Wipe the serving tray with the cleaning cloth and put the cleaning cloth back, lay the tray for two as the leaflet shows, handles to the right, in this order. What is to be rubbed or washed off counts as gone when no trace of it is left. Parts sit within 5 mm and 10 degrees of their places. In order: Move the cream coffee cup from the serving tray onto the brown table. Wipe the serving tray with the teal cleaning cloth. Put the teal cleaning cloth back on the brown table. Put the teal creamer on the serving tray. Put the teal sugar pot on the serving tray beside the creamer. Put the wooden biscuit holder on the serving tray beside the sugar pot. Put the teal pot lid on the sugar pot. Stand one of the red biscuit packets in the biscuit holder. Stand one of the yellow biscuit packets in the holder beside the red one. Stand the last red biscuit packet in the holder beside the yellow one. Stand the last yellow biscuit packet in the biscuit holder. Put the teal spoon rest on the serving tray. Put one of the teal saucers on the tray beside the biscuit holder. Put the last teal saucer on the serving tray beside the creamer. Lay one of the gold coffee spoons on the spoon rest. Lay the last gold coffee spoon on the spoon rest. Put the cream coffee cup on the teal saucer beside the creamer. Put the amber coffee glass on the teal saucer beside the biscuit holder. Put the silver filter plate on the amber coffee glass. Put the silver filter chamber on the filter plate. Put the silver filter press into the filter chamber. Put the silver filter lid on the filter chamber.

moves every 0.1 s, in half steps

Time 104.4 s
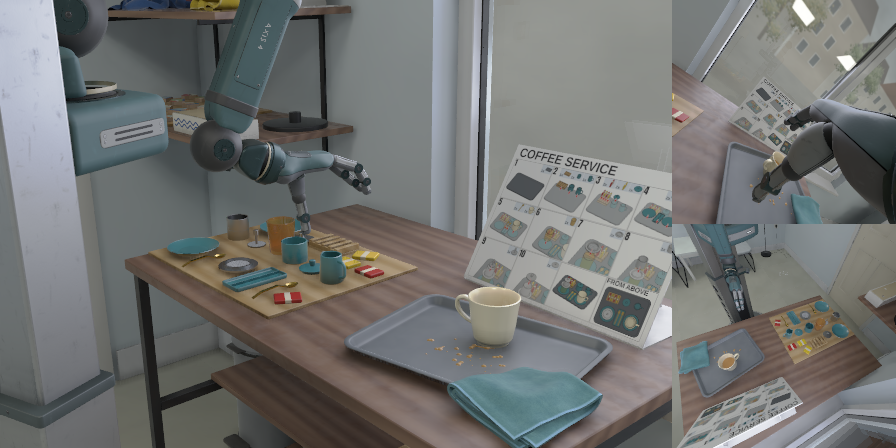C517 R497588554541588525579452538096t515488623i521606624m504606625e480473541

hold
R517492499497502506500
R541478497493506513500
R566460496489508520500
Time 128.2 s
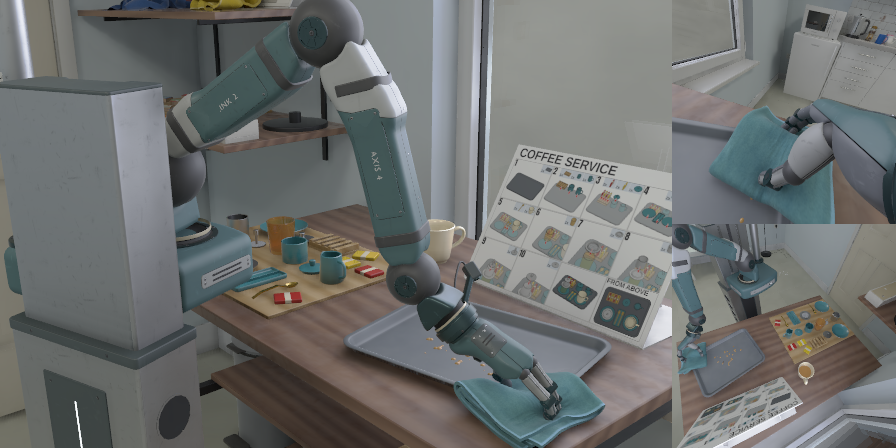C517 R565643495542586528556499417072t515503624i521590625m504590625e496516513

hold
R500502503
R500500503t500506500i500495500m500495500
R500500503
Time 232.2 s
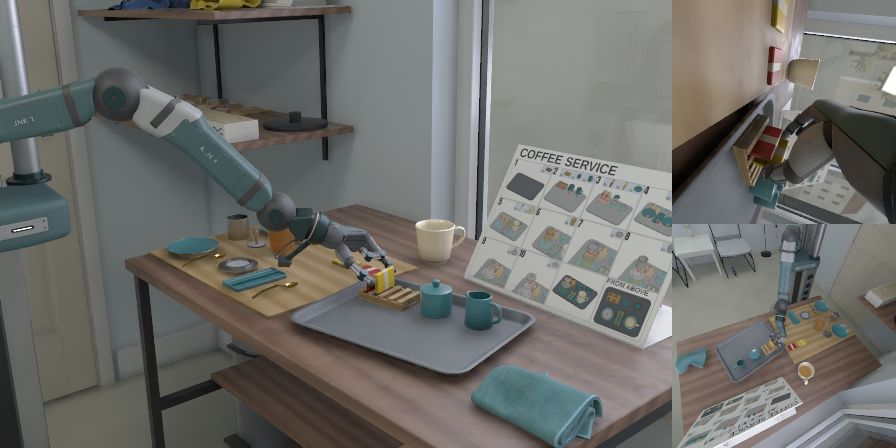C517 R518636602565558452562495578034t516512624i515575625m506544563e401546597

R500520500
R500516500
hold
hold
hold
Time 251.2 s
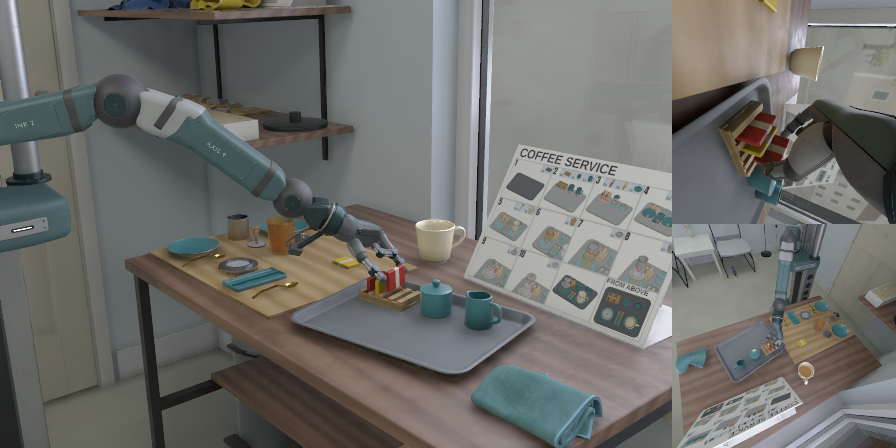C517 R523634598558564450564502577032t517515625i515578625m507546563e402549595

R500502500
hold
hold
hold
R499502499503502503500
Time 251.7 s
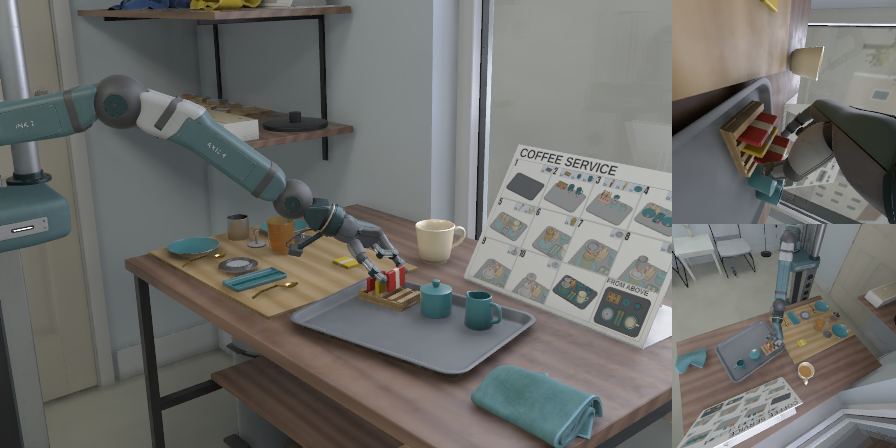C517 R523634598558564450564502577032t517515625i515578625m507546563e402549595

R497504497504502504500
R497508497503502503500
R499514499
R500520500
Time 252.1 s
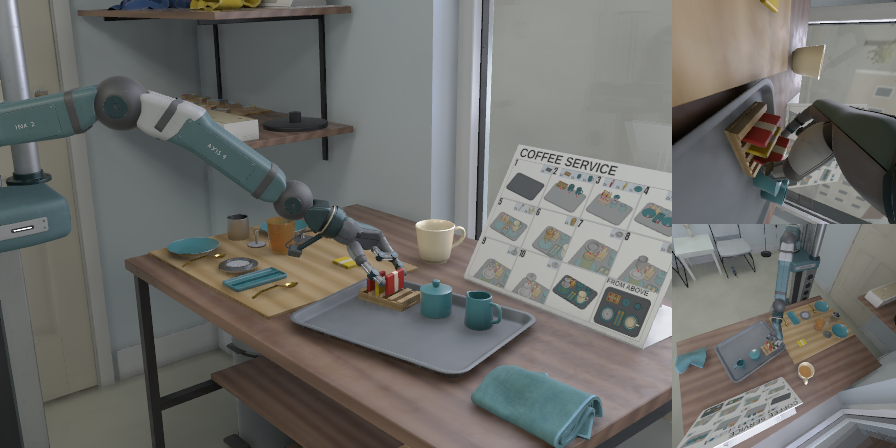C517 R522636598556566450565502576032t517515625i515578625m507546563e402550595

R500522500
R500514500
hold
hold
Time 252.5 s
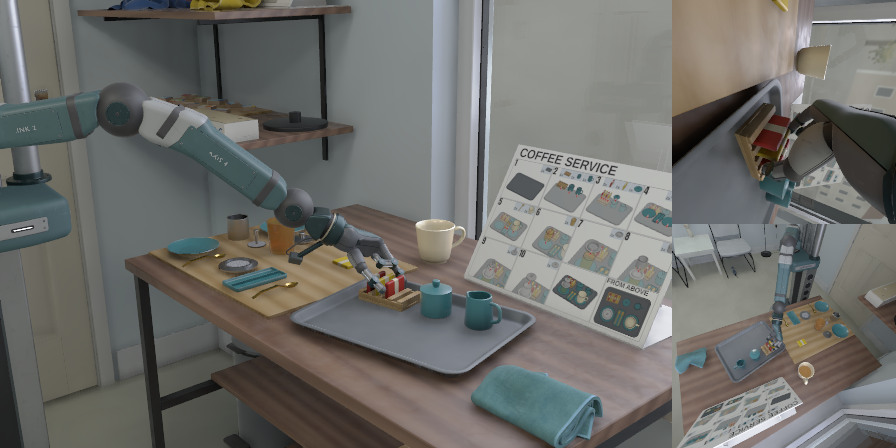C517 R523639598556566450565502576032t517515625i515578625m507546563e402553595

Rt501509499i501492499
Rt500503500i500497500
Rt500499500i500501500
Rt500497500i500503500
Rt500495500i500505500
Rt499491500i500509500m500499505
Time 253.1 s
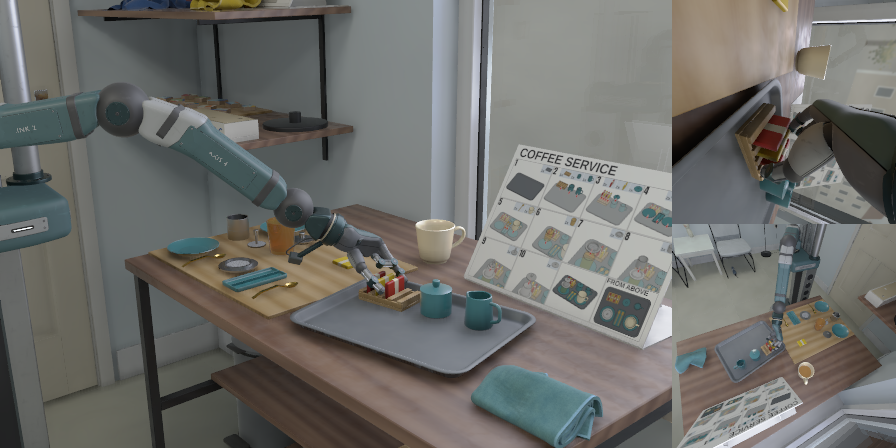C517 R523639598556566450565502576039t517511625i515583625m507545563e402553595

Rt499494500i500506500m500498507
Rm500498507
R500498500m500500506
R500488500m500500505
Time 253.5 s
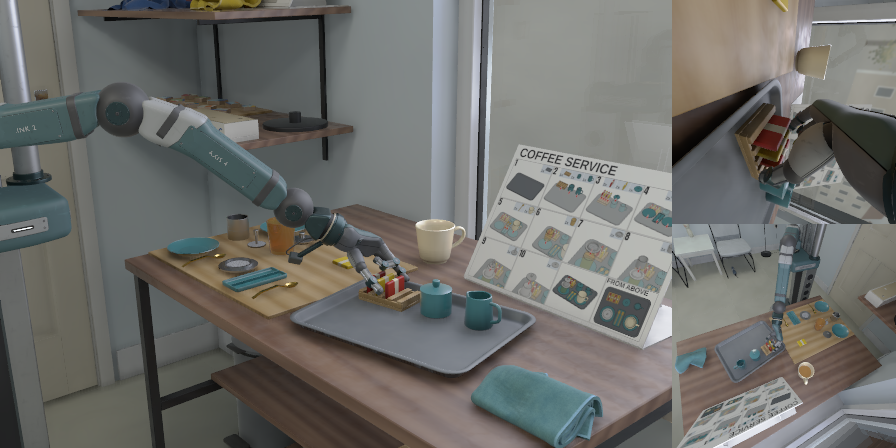C517 R523639598556566450565502576045t516506625i515588625m507544571e402553595

R499476501501500501500
R493466513507502504500t499501500
R488462530513506507500t499504500i500495500
R479466549522510512500t499509500
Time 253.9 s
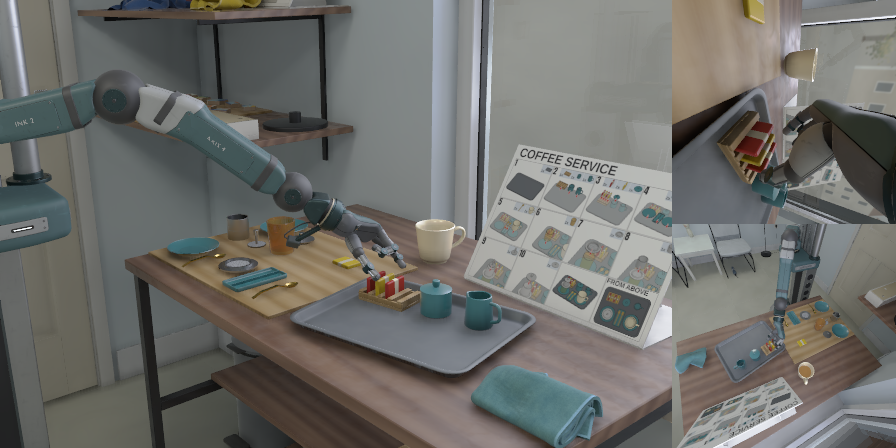C517 R521632602553571453567499574042t515507625i515585625m507543574e401547596

R475474562527512517500i500495500
R471484569530514520500t500502500i500495500
R471492572530516520500t500501500
R470494573529516522500
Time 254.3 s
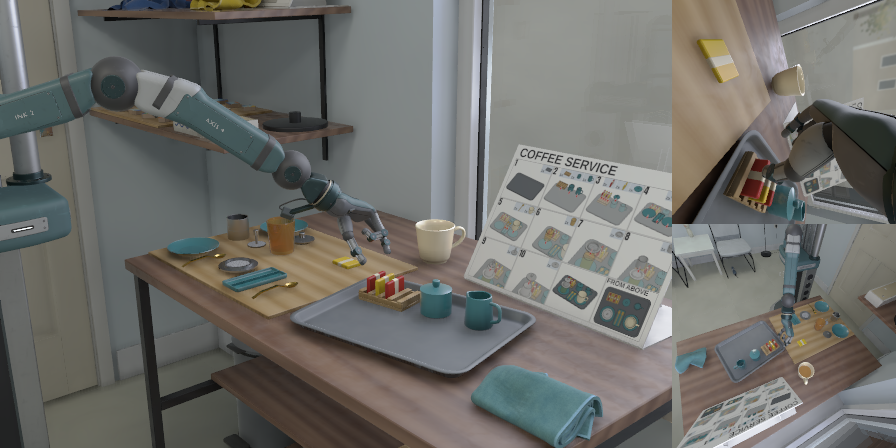C517 R514630617538586465575494566034t515513625i515580625m507543574e399542601

R470496573528518520500t501506499i501494499m500500498
R469498575528518520500t500499500i500498500m499500500
R469500575526520522500t500500499i500501500m500500501
R470504576525520523500t500499500
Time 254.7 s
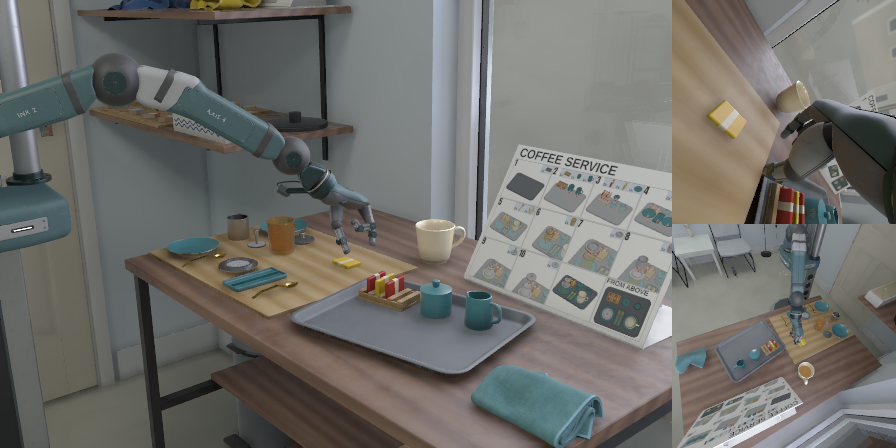C517 R507630632520596479584494553032t515514624i515578625m506543574e398541607

R471512575523520522500m500500501
R473528567520518519500
R476538555515516516500
R486532533510510510500
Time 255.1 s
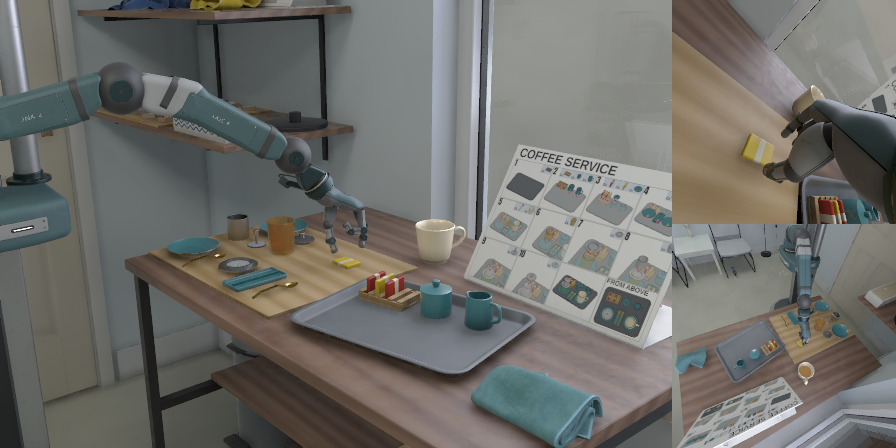C517 R502635644506599489590499543032t515515624i515579625m506543574e398545612

R493520516504504504500
R497508506
R499504501
R500502500
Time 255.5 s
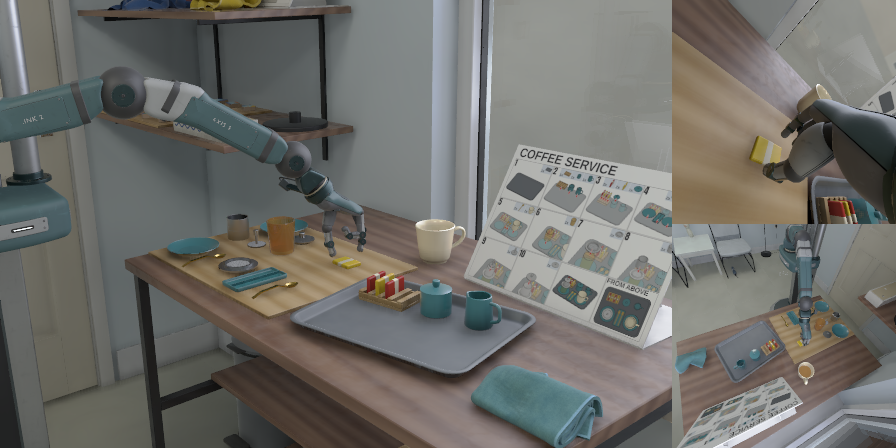C517 R501638646504599491591500541032t515515624i515579625m506543574e398547613

hold
hold
R499514499
R497528500
R499532501
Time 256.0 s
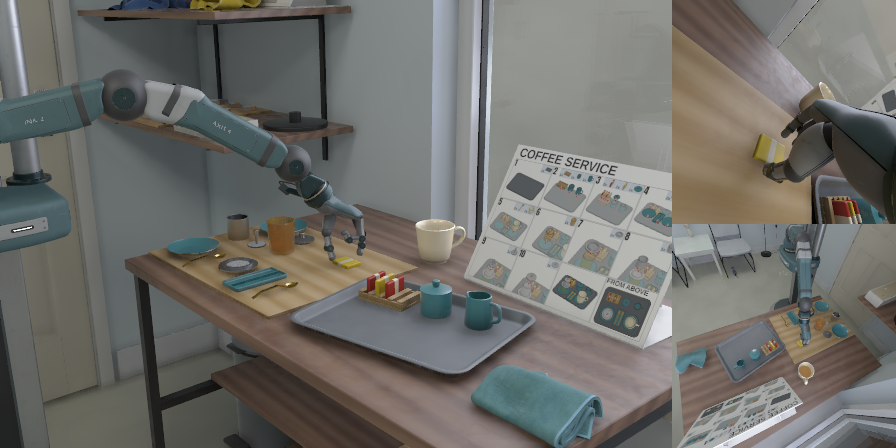C517 R501641646504599491591500541032t515515624i515579625m506543574e398549613

R500524500
hold
hold
Rt500505500i500495500
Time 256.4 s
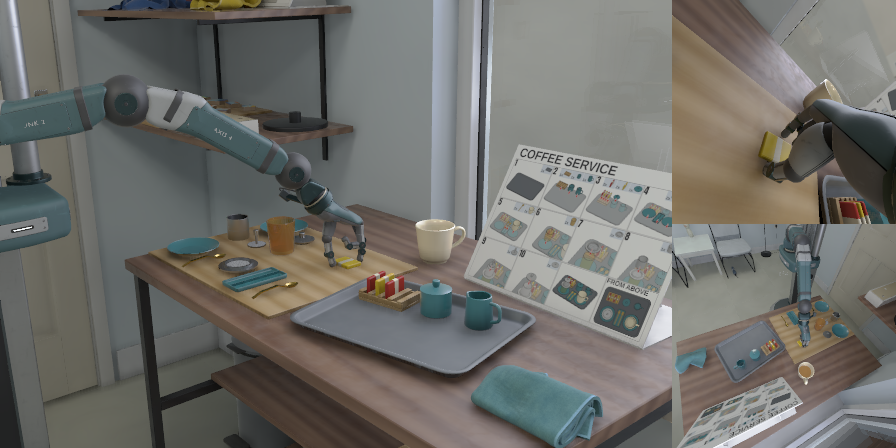C517 R501644646504599491591500541032t515515624i515579625m506543574e399551613

R500504500
hold
Rt500505500i500495500
Ri500495500
Rt500505500i500495500
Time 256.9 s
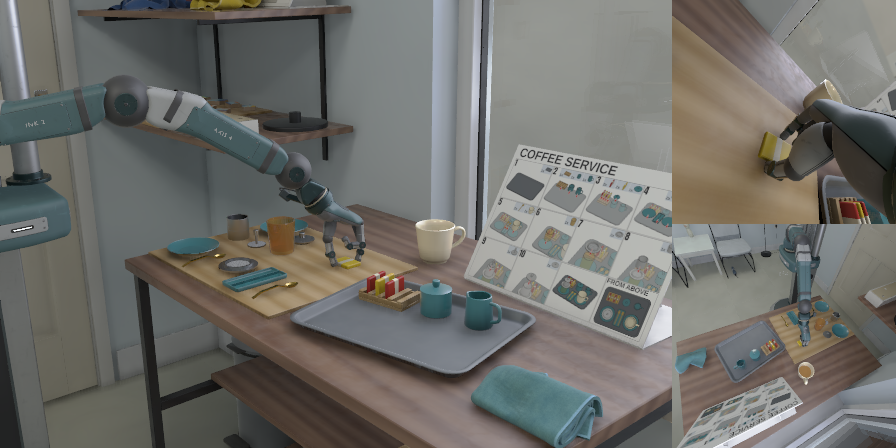C517 R501644646504599491591500541026t515518625i515573625m506543574e399551613

Rt500505500i500498500
Rt500504499i500496499m500500499
Rt501508499i501492499m500500497
Rt501511498i501489498
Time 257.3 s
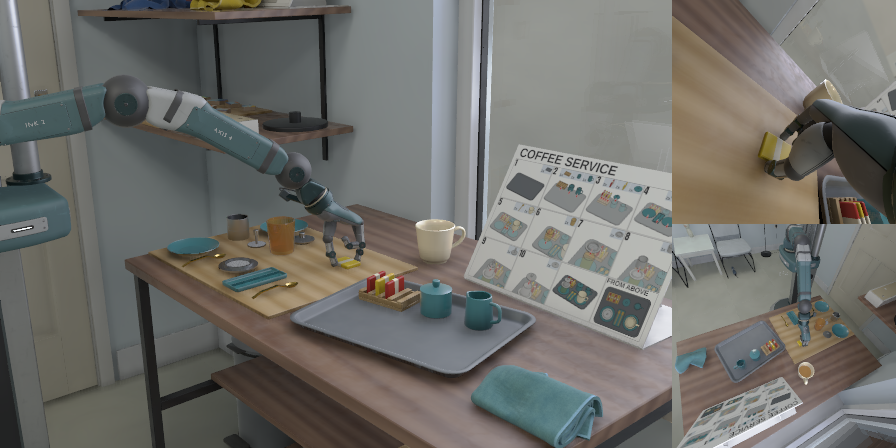C517 R501644646504599491591500541024t515519625i515572625m506543573e399551613

Rm500500497
Rt501512498i501489498m500500497
Rm500500497
Rm500500497
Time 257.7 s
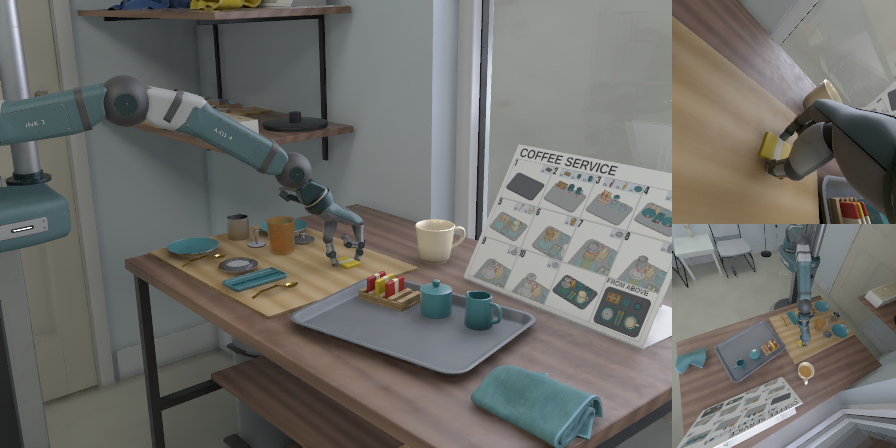C517 R501644647504599491591500541023t515520624i515571625m506543569e399551613

hold
Rm500500497
R497504500496494499500
R497504500490484496500m500500497
R496504502486478492500
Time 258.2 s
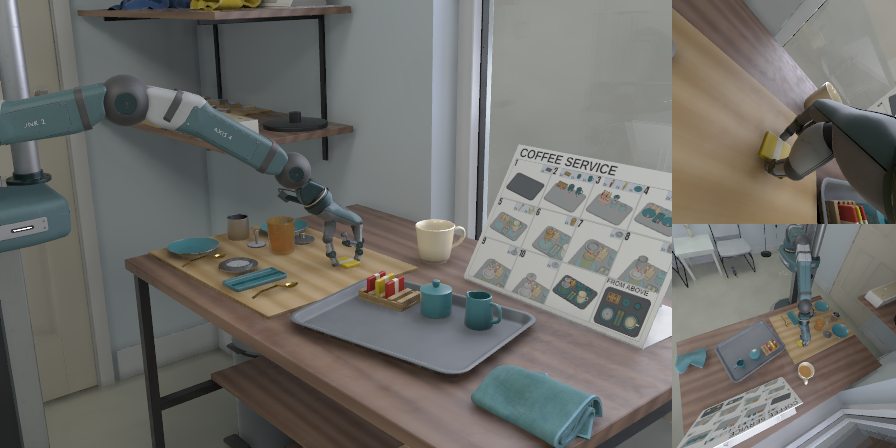C517 R501644647506599488589500545022t516520624i514571625m506543565e399551614

R497504503484476491500
R497504503484476491500t499511498m500501498
R497504500484476488500
R497504500484476488500
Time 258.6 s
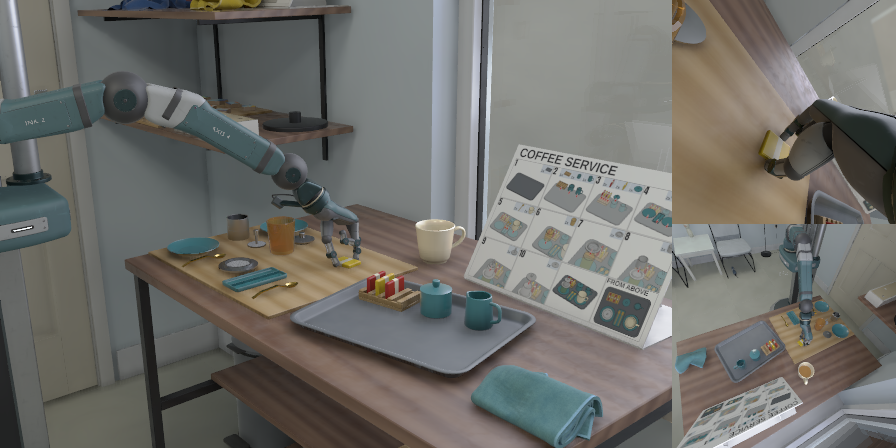C517 R501644647516596479580500560023t516520624i515572625m506544563e398549614

R496506502485476486500
R496506502485478486500
R496506502484478485500
R496506502485478484500
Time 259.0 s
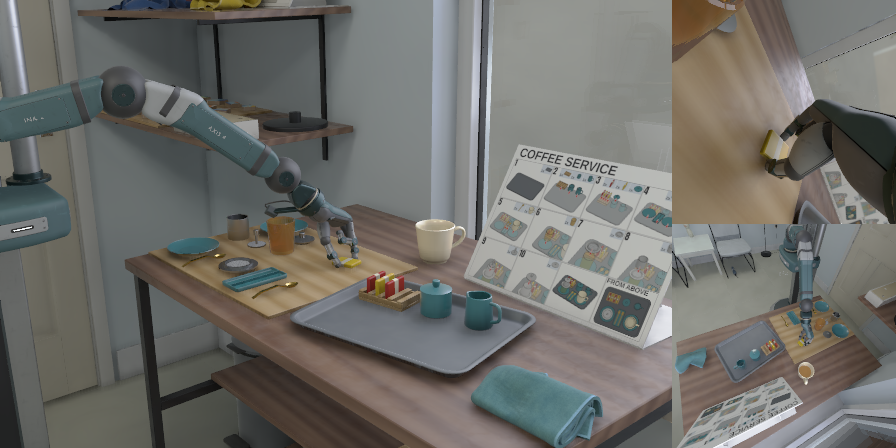C517 R501644647529592472569500572023t515521624i515572625m506544563e397547615

R496506502485478484500
R496504502488482486500
R496504502491486489500
R497504500496492493500
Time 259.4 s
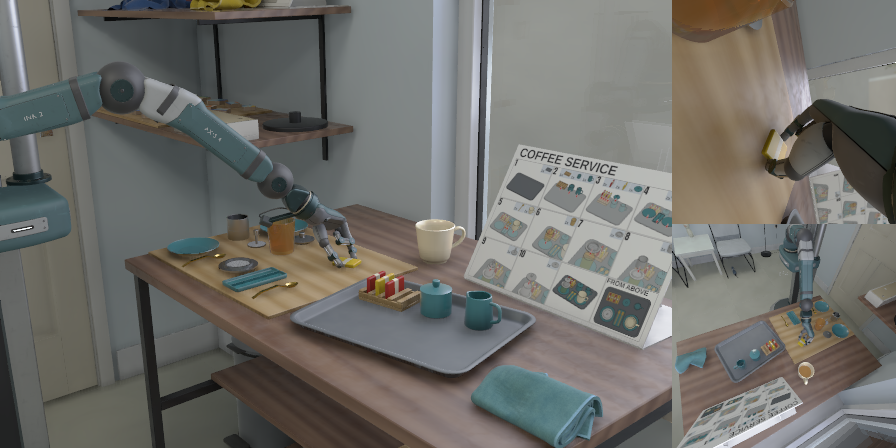C517 R501644647542585469560500580022t515521624i514572625m506544563e397545616

hold
hold
Rt500508499i501491498
Rt500503500i500497500
Rt500499500i500501500
